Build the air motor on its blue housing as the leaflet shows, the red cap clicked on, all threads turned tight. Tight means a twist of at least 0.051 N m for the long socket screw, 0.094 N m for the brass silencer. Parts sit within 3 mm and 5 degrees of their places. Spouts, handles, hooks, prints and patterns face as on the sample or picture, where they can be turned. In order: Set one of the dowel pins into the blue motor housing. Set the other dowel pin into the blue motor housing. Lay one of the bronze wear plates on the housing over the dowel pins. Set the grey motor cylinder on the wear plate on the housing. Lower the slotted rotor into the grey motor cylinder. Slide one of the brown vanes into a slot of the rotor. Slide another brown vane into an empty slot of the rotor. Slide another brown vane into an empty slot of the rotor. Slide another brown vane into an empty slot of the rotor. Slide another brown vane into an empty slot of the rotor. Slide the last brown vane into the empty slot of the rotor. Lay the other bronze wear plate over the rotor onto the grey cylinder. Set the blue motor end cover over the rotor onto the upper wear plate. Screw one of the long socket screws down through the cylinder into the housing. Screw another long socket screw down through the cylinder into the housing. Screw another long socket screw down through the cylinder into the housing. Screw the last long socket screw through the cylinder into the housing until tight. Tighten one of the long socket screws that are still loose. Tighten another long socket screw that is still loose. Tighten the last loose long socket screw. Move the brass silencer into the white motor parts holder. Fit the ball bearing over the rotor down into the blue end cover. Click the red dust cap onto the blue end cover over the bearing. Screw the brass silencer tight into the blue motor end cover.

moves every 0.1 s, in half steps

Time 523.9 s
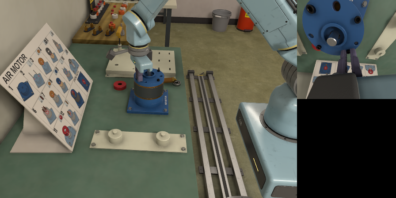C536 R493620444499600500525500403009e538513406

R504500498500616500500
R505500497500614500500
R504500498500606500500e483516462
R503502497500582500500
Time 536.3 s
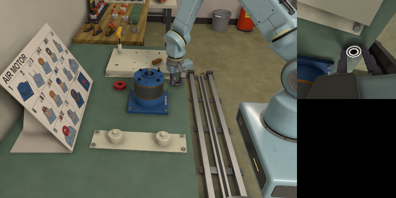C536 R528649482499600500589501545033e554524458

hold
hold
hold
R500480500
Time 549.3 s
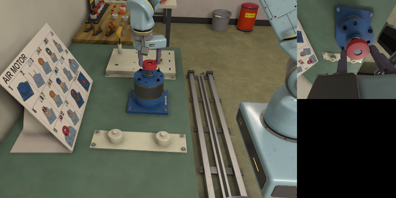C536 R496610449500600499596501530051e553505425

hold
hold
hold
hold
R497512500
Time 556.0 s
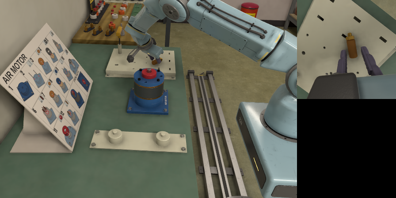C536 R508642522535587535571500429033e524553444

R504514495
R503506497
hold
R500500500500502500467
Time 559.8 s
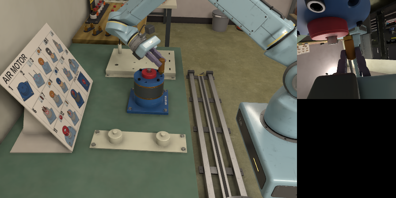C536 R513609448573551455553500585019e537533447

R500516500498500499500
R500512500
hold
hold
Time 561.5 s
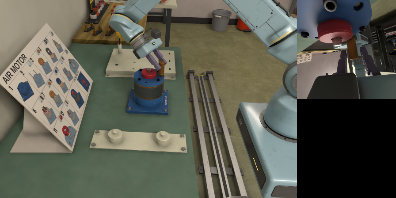C536 R512611447559572463553500585031e541524443

R499500502526500541500
R496500502526500541500
R497498500526500541500
R499498502524498539500
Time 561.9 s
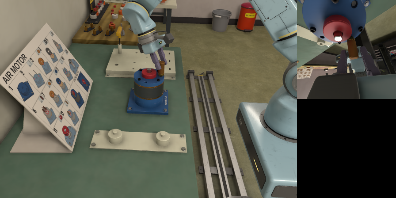C536 R512611447534592479553500585031e552510436

R499500502523496538500
R499500502519490533500
R500498500516484530500
R501500498512472526500
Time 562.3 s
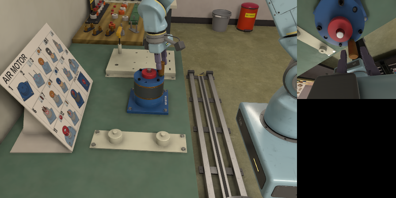C536 R511611447510599494547501588031e561502430

R506500500510456522500
R508500499505430512500
R511500499502406504500e526496528
R511500502500398500500
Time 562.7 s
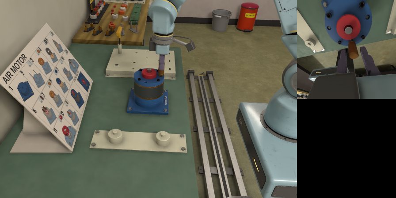C536 R513611447500600500498500600031e567499432

R515500505500396500500
R512500505500394500500
R510500506500394500500
R509500511498394499500
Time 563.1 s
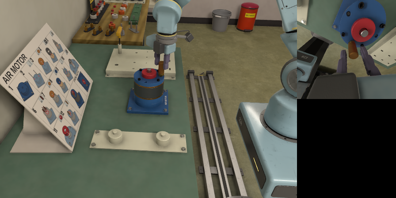C536 R516611448499600500425499567031e571500439

R508500512498396499500
R504500514500396500500
R501500514500394500500
R498500514500392500500
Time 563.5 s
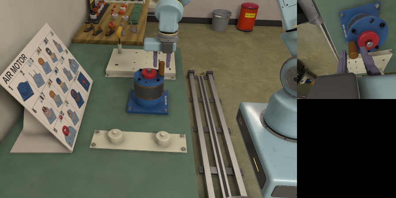C536 R517611451500600500400500492031e575502446

R495500515500394500500
R494500510498396499500e515524544
R491500511498398499500
R489502509500408500500
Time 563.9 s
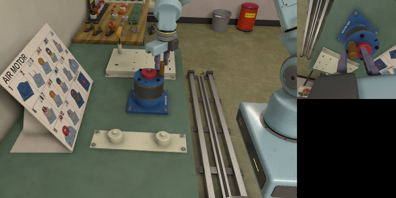C536 R516611453500600500437500423031e578507455

R492500503500422500500
R493500499500446500500
R494500495500472500469
R495500493500490500500
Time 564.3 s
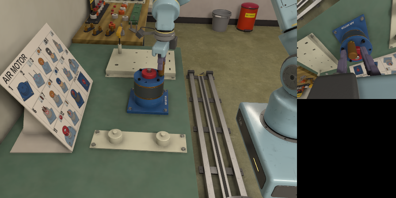C536 R514611453499600500474500403031e579509459

hold
hold
hold
hold
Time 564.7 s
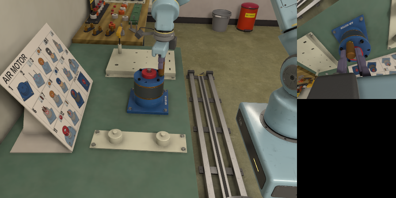C536 R514611453499600500475500403019e579509459

hold
hold
R503500500500524500500
R506502500500552500500
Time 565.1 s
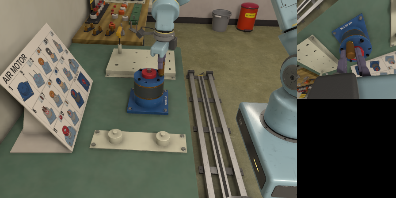C536 R514611453499600500462500407019e578509458

R508502497500578500500
R508502494500596500500
R508502494500604500500
R507502492500604500500
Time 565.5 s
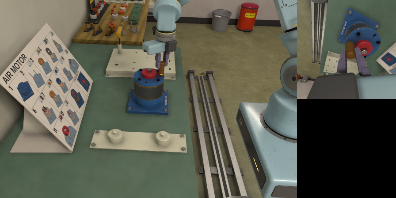C536 R515611452499600500411499455019e577505452

R505502491500606500500
R504502490500610500500e485486468
R501502490500610500500e485488468
R498502490500610500500e482490466
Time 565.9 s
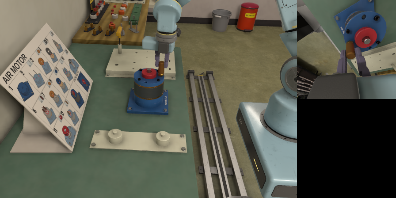C536 R515611450499600500407499536019e573502444

R496502489500612500500
R495502490500614500500
R492502493500616500500
R491502495500618500500
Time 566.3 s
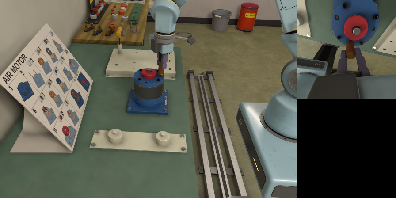C536 R514611448499600500468500595019e569500436

R490502496500616500500
R490502499500616500500
R490502502500614500500
R489502504500614500500
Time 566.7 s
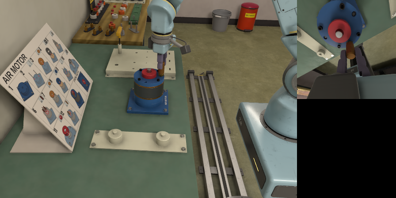C536 R512611448500600500553500585019e564500429

R492502506500614500500
R493502508500616500500
R495502509500616500500
R496502510500616500500e483504480
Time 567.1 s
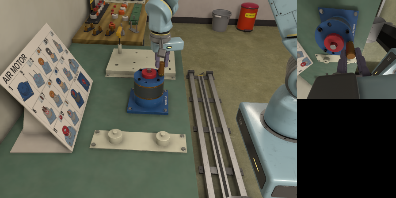C536 R511611450500600500599500513019e559500423

R499502510500616500500
R502502510502616501500
R505502510502616501500
R506502508500616500500
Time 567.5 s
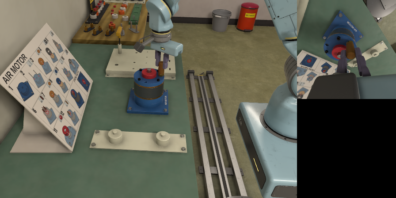C536 R511611452500600500573500431019e556501417

R508502507500616500500
R509502505500616500500
R510502504500614500500
R510502501502614501500e482506469
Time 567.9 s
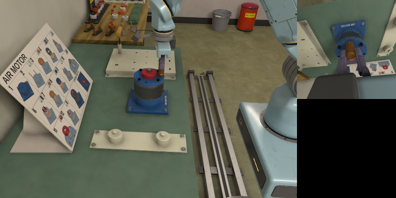C536 R513611453500600500493500400019e551503410

R510502498500614500500e483508467
R511502496500616500500
R510502495500604500500
R507502495500580500500
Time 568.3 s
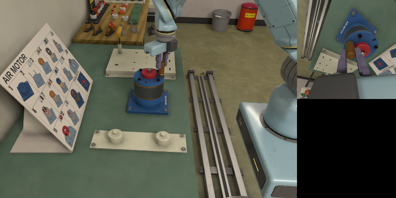C536 R515611452499600500423499437019e547505402

R505502497501552498510e473520461
R503502497501524498507e478518468
R500502497500506500500
R500500500
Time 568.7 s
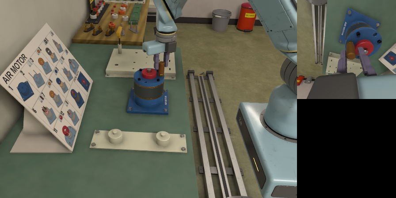C536 R515612452500600500413500451026e543508396

hold
hold
R502500504500474500500
R502500507500446500500
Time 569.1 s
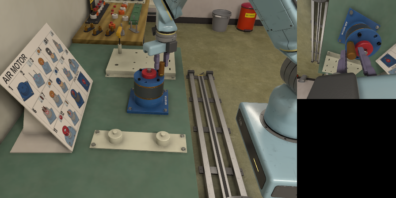C536 R516612452500600500420500439026e544507397

R498500509500418500500
R491500508500396500500
R486500507500388500500
R486498504500386500500
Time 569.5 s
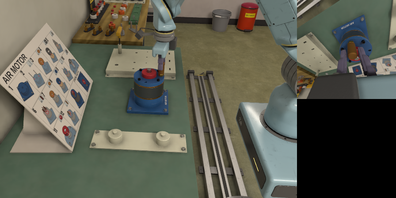C536 R513612454500600500486500401026e548504406

R487498500500384500500
R487500497500384500500
R487500494500384500500
R489500491500386500500
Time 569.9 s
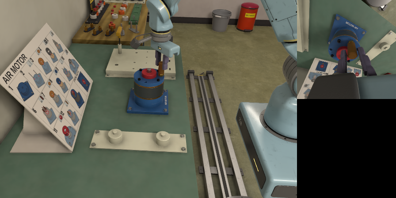C536 R511611453499600500569501428026e553502413

R494500489500386500500
R495500490498386499500
R498500487500384497500
R500500487500386500500
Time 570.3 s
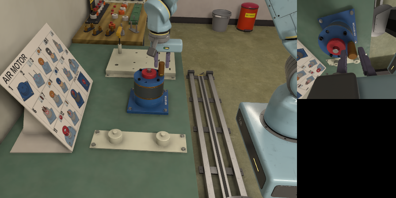C536 R510611450500600500600500507026e556501419

R502500486500384500500
R505500488500386500500
R506500490500386500500
R511500494500386500500
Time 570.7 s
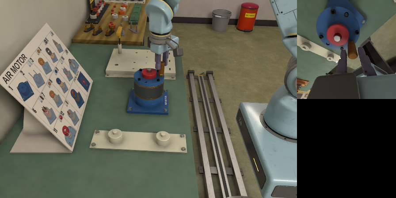C536 R511611448499600500558500581026e561500425

R514500493500384500500e527496534
R512500495500386500500
R513500500500384500500
R513500503500384500500
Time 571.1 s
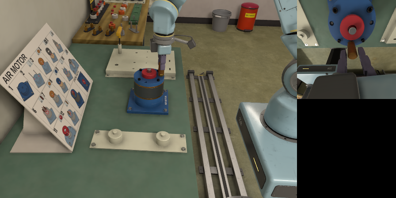C536 R514611447500600500473500596026e566499432

R513500506500384500500
R510500506500386500500
R508500509500388500500
R506500511500390500500
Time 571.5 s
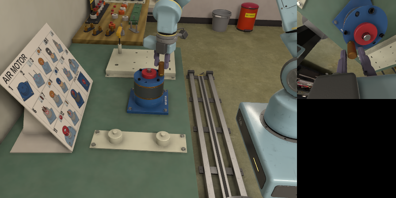C536 R516611449499600500409499541026e571500439

R504500511500390500500
R501500511498392499500
R498502514498392499500
R497502513500392500500
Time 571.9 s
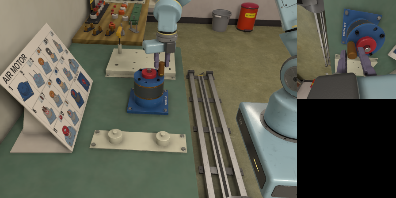C536 R516611452500600500409500460026e575503447

R494500510500392500500e516520543
R491500508500394500500
R490500505500406500500
R493500499500426500500
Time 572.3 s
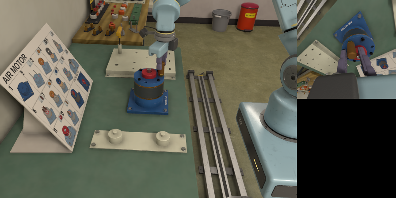C536 R514611453499600500461500408026e577507455

R494500498500452500474
R496500499500480500500
hold
hold
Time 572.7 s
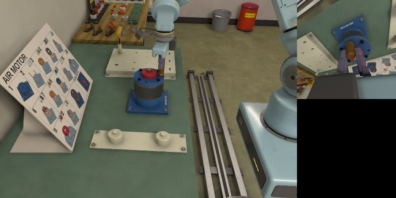C536 R514611453499600500475500403019e578508457

hold
hold
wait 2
R501500498500524500500
R504500498500552500500
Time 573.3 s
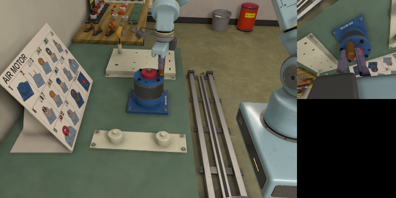C536 R514611453499600500468500405019e577508456

R504500495500578500500
R505500494500596500500
R504500493500604500500
R504500493500608500500
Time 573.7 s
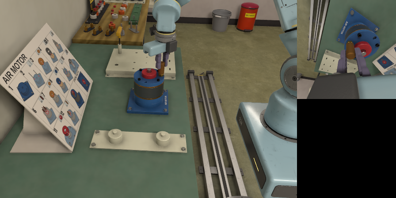C536 R515611452500600500415500447019e575504450

R502500491500610500500
R501500490500610500500
R498500490500610500500
R497500492500610500500
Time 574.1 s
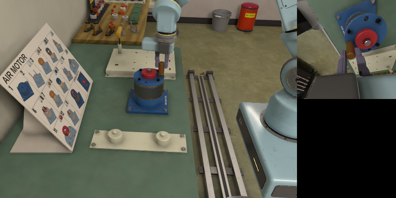C536 R515611450500600500404500529019e572501441

R494500492502610501500
R492500493502612501500
R491500495500614500500
R490500496500614500500
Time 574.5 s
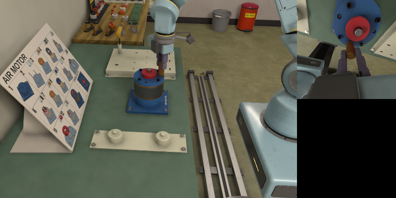C536 R514611448500600500459500591019e567500434

R491500498502616501500e483498474
R490500499502616501500
R490500502500614500500
R492500503500614500500
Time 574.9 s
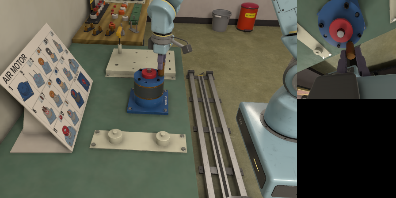C536 R512611448500600500545500589019e563500428

R492500506500616500500
R493500508500618500500
R496500507500614500500
R498500509500614500500
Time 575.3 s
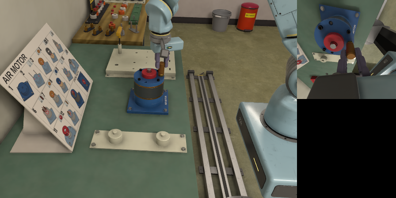C536 R511611450500600500598500522019e558500421

R501500508500616500500
R502500510500616500500
R503500508500616500500
R505500507500614500500
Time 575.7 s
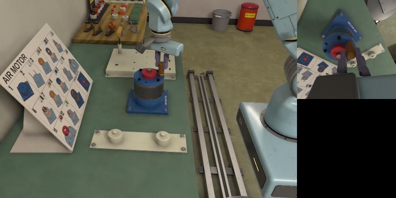C536 R511612452500600500578500437019e554502415

R507500504500614500500
R507500504500616500500e484508470
R509500502500616500500e483508467
R508500499500614500500e480510462
